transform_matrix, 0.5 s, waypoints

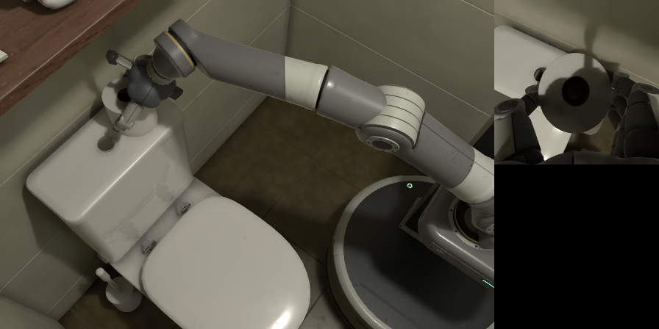R 384 -788 863, 21 -51 -83, -92 -38 0, 96, tips 0 -63 176, 30 49 178, 0 56 178, -30 54 178. Camera 713 -197 1765, -36 -28 -89, -62 79 1
matrix: 0.319 -0.923 0.215 0.384 -0.769 -0.385 -0.511 -0.788 0.554 -0.002 -0.833 0.863; gripper: 0.096; thumb: 0.000 -0.063 0.176; index: 0.030 0.049 0.178; middle: 0.000 0.056 0.178; ring: -0.030 0.054 0.178

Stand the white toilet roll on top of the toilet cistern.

matrix: 0.310 -0.928 0.207 0.384 -0.774 -0.373 -0.511 -0.788 0.552 -0.002 -0.834 0.861; gripper: 0.099; thumb: 0.000 -0.065 0.176; index: 0.030 0.051 0.178; middle: 0.000 0.058 0.178; ring: -0.030 0.056 0.178
